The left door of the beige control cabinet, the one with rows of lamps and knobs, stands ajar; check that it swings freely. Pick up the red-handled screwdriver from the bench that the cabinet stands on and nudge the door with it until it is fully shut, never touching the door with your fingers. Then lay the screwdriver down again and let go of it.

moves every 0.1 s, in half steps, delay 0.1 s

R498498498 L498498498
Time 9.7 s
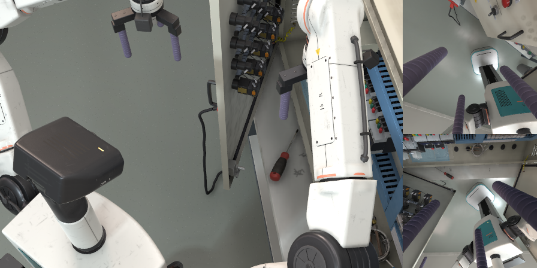C558 R536734410500600500578500437116e530714322 L455753471500600500578500437116e362721464

R494512501497496496500
R491532505495492491500
R486558512494486485500
R478580519490478483500
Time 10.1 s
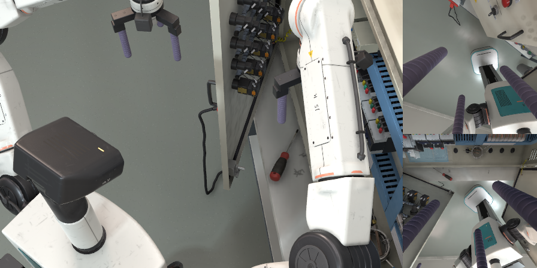C558 R535739411505600497580495440116e530714323 L455753471500600500578500437116e362721464

R475592522488474484500
R475596522490474485497
R475598522492474489500
R474598520493474493496
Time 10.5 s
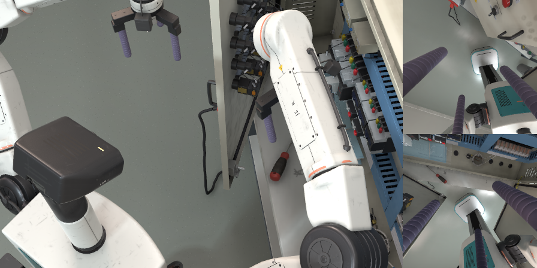C558 R530760416518598491588480458116e535719327 L455753471500600500578500437116e362721464

R472600520494474497500
R472600520496474503500
R476592519501476506500
R482578515503478510500e545562520
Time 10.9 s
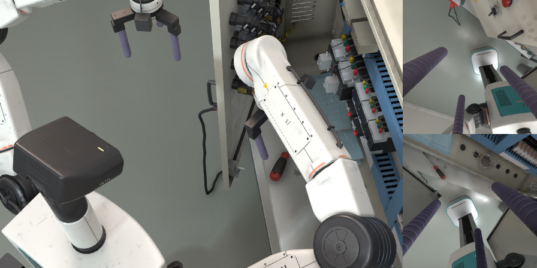C558 R525782421521597491595477477112e542726334 L455753471500600500578500437116e362721464

R481570511504480512497e549574519
R484576512506478513500e547576516
R484586518506472515500
R487588520506468515500
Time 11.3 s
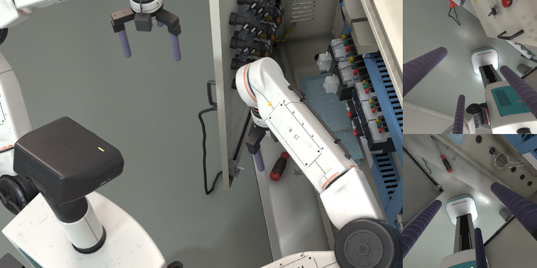C558 R521800425514599497599486493109e552740337 L455753471500600500578500437116e362721464

R493584521504466514500
R501576520504464512500
R505570520503464510497
R509564519503464508500
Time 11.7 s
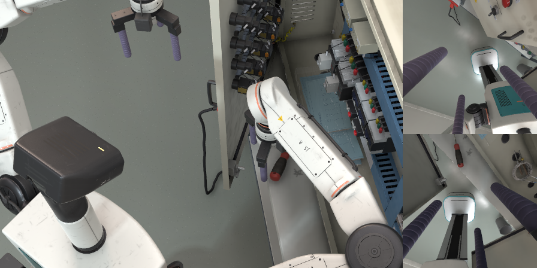C558 R520820431503600502597496523109e558755339 L455753471500600500578500437116e362721464

R513560520503464506500
R517556520503464504500
R519552520503464504500
R521550519503462504500
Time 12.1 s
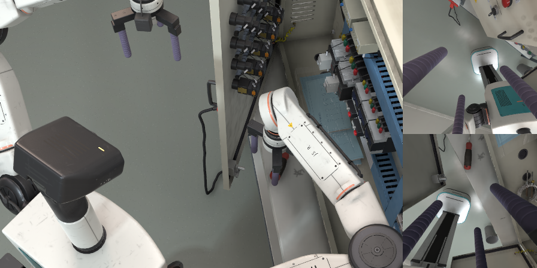C558 R523831435499600503589499546106e560760341 L455753471500600500578500437116e362721464

R521546519502464502500
R521544519502464500500
R521544519502464500497
R519546522502464502500
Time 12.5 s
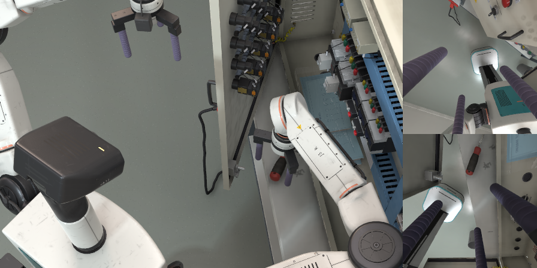C558 R528842439496600503572500569106e560765344 L455753471500600500578500437116e362721464

R517546524502462502500
R515546524502462500500
R511546525502464500500
R508544527502464500500
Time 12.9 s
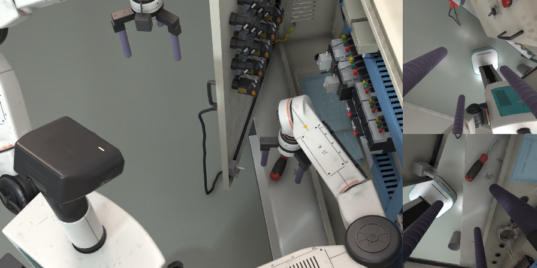C558 R532853445494600503550500587103e560769349 L455753471500600500578500437116e362721464

R504546530502464500500
R500546532504464499497
R498548533504464497500
R496546533504464497500
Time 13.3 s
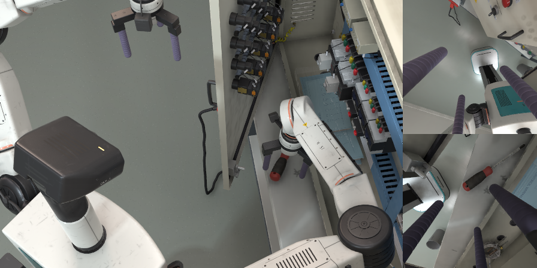C558 R533864452493600503524499597103e559774356 L455753471500600500578500437116e362721464

R493546535504464497500
R490540530502470498500
R491528523502478498500
R494516513502488498500
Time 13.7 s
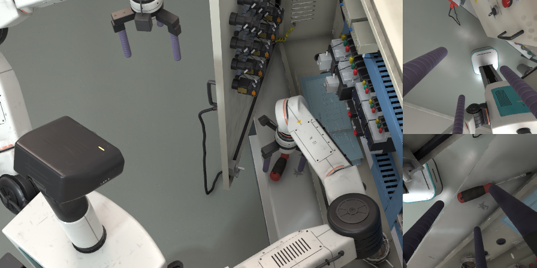C558 R532873459494600502499498600100e555779365 L455753471500600500578500437116e362721464

R497504505502496500500 L499498496
R500498498
hold
hold
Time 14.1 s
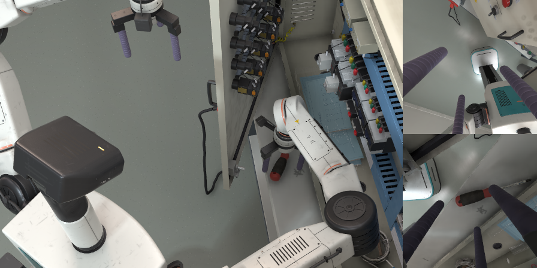C558 R531875461494600502495497600100e554780367 L455753471500600500578500437116e362721464

hold
hold
R498496498
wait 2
R500502498
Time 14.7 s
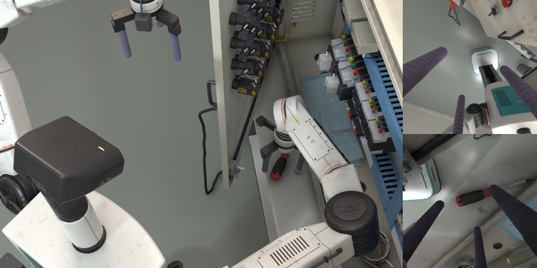C558 R531875461494600503496497600100e554780367 L455753471500600500578500437116e362721464

R502524502499500496500
R505546505497500492500
R503558504497500492500
R502558502497500494500
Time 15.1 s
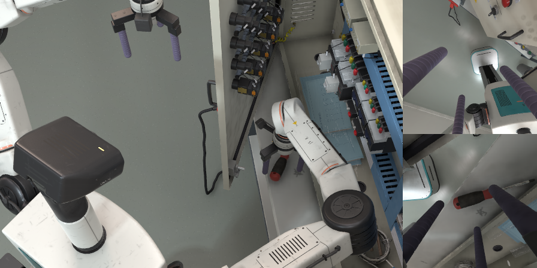C558 R532880461497600501495498600100e553783370 L455753471500600500578500437116e362721464

R502546498
R500530498500500498500
R500514498
hold
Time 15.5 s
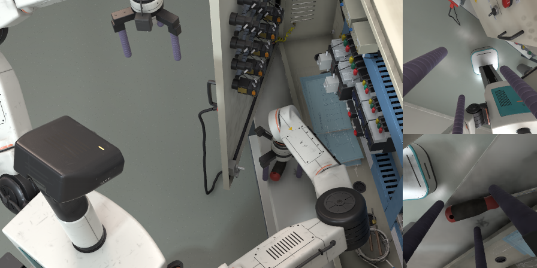C558 R532891462500600500495500600100e551788373 L455753471500600500578500437116e362721464

hold
R500498498502500500460
R500498498502500500460
R500498498500500500460
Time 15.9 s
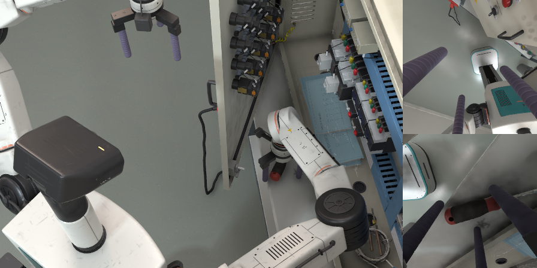C558 R532891462500600500495500600087e551788373 L455753471500600500578500437116e362721464

R500498498500500500460
R500498498500500500460
R498498498500500500460
R498498498500500500490
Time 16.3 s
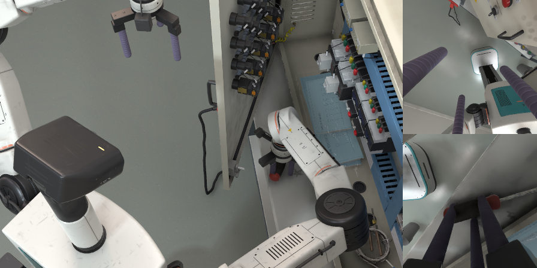C558 R532891462500600500496500600046e551788373 L455753471500600500578500437116e362721464

R500498498500500500490
R500498498500500500490
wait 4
R495472495502502500500
R492448485504506497500
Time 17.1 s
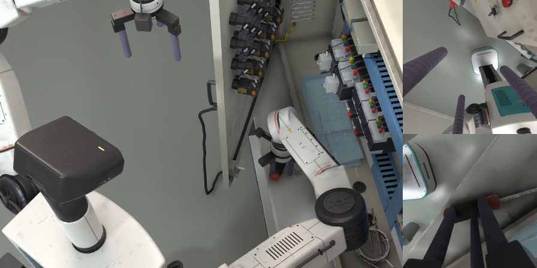C558 R532889461500600500496500600045e552787372 L455753471500600500578500437116e362721464

R487440461508516497500
R481448438512526496500
R482470428516532496500
R482492426518534496500
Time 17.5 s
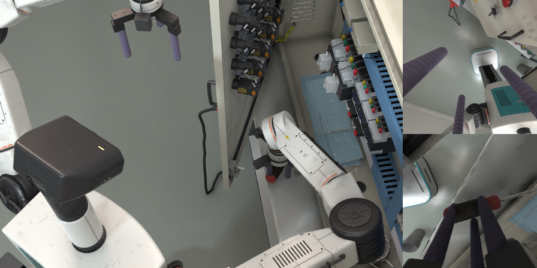C558 R529879452504600507510492599045e557781363 L455753471500600500578500437116e362721464

R475506425516534498500e525514430
R463510424514532498500e518518441
R443510427509530495500e510512468
R422506434505526493500
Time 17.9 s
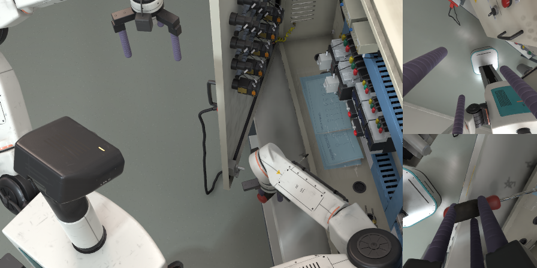C558 R522881436509598518534480592045e562782347 L455753471500600500578500437116e362721464

R407502444501520494500
R401502453495516495500
R398498464491512493500
R397498468489508493500
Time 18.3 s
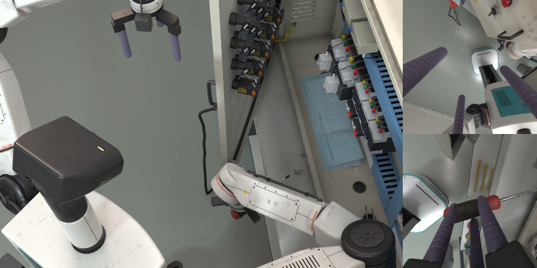C558 R499882424518597514547479586045e559783358 L455753471500600500578500437116e362721464

R393496474489506493500
R392494477487504494500
R392494481485504492500e435538600
R393494487487504494500e433564586
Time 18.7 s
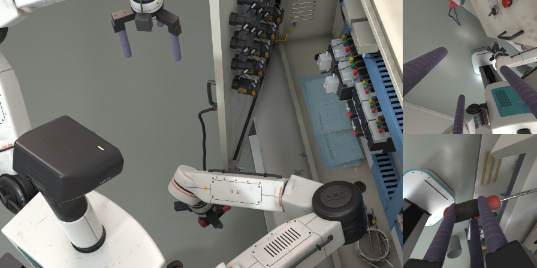C558 R479881419523597505549484586045e550784375 L455753471500600500577500437116e362720464

R393492497489506495500e423554583
R394490511492508497500e418536578
R401490532496514503500e423548559
R412488553503520506500e440574535
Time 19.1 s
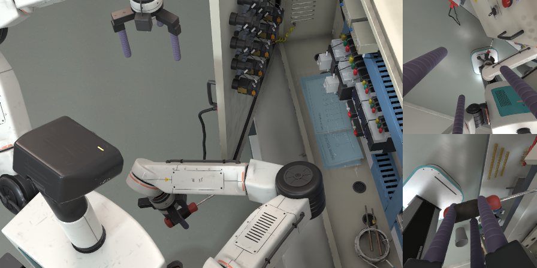C558 R455879420526596496554489584045e533795395 L454753471500600500578500437116e362721464

R442486577512524511500e461578511
R471486595518526514500e481570495
R498488599520526515500e496564482
R513490595520524515500e504562473
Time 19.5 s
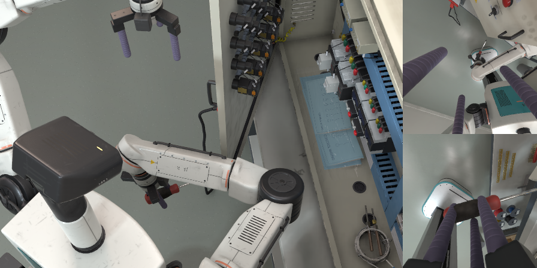C558 R444876441516599500571488569045e522814398 L455753471500600500577500437116e362721464

R521492578518520514500e507548475
R520494556516514510500
R514496530511508505500
hold
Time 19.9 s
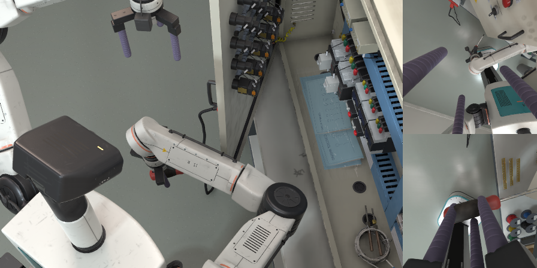C558 R447875454509599508579488560045e523820395 L455753471500600500578500437116e362721464

hold
hold
hold
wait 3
R513498494
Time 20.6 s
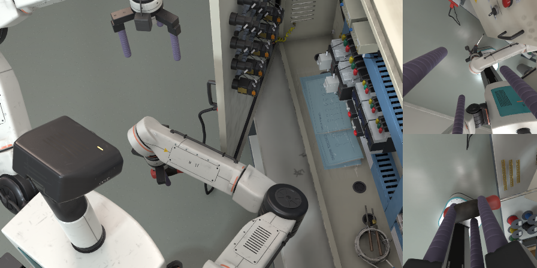C558 R448876454509599509579488559045e523821394 L455753471500600500578500437116e362721464

R525498490
R529498488
R527498488
R533496487498500500500
